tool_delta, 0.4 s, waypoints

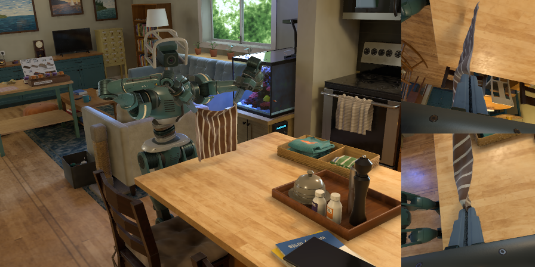R -54 512 1781, 49 79 36, 60 -1 -80, 2. L 153 516 1928, -48 81 -35, 59 0 -81, 2. Base. Camera 843, -2 33 94, 100 5 0

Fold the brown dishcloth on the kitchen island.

R496504504500500500503 L504505504500500500498 B500500500
